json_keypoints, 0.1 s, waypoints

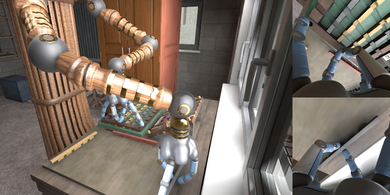R 788 -423 38, 0 0 -100, 98 -18 0, 16, tips 0 -18 179, 146 0 158, 0 18 179, -146 0 158. L 447 -178 77, 0 0 -100, 10 99 0, 0, tips 0 6 177, 117 0 176, 0 -6 177, -126 0 173. Base. Camera 845 -893 531, -31 87 -38, 94 33 -1
{"right": {"points": [788.3, -423.0, 157.9, 770.2, -420.0, 37.9, 805.5, -426.5, 37.8], "thumb": [0.0, -17.8, 178.7], "index": [145.6, -0.2, 157.8], "middle": [0.1, 17.6, 179.0], "ring": [-145.9, -0.4, 157.6]}, "left": {"points": [447.1, -178.5, 197.3, 448.1, -168.3, 77.3, 446.1, -188.2, 77.3], "thumb": [0.0, 6.4, 177.1], "index": [117.0, 0.1, 176.2], "middle": [0.3, -6.3, 177.3], "ring": [-125.9, 0.1, 172.9]}, "base": [0.0, 0.0, 0.000]}

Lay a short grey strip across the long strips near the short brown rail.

{"right": {"points": [787.7, -423.0, 158.7, 770.2, -420.3, 38.7, 804.8, -426.4, 38.6], "thumb": [0.0, -17.0, 178.9], "index": [143.9, -0.2, 159.1], "middle": [0.1, 17.3, 179.1], "ring": [-145.2, -0.4, 157.8]}, "left": {"points": [448.3, -176.6, 198.0, 448.6, -168.2, 77.9, 446.5, -188.1, 78.1], "thumb": [0.0, -16.5, 160.1], "index": [116.0, 0.1, 177.2], "middle": [0.2, 27.0, 150.1], "ring": [-124.9, 0.1, 172.9]}, "base": [0.3, -0.1, 0.000]}
